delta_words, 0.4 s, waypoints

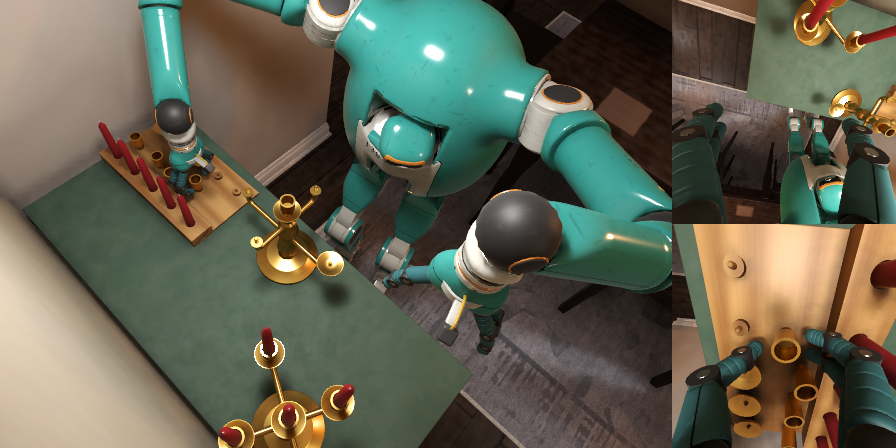R -258 964 625, 1 100 2, -57 2 -82, 46, tips 0 -32 146, 12 31 147, -12 31 147. L 195 572 182, 0 100 0, -85 0 52, 126, tips 0 75 145, 12 -74 147, -12 -74 147. Base. Camera 1014, 9 88 47, 100 -10 0

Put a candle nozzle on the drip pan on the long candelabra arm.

R tipaway 0 close 14t500508500i500493500m500493500 L right 0 B500500500
